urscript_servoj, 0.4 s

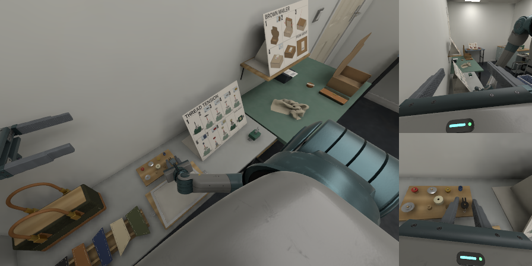R joints 2 25 -49 106 -33 -66 -106, 531 -189 33, 79 -16 -59, -19 -98 0, 39. L joints 35 30 -19 105 -62 76 -46, 539 66 491, -15 -99 -7, -98 14 12, 128. Torso joints 914. Camera 112 -46 831, 47 -38 -80, -63 -78 0
servoj([0.0298, 0.4434, -0.8483, 1.8501, -0.5780, -1.1494, -1.8456]) # right
rq_move(178) # right
servoj([0.6071, 0.5156, -0.3319, 1.8300, -1.0751, 1.3193, -0.7951]) # left
rq_move(0) # left
set_torso([0.914])

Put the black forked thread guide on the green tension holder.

servoj([0.0307, 0.4413, -0.8488, 1.8500, -0.5774, -1.1520, -1.8476]) # right
rq_move(255) # right
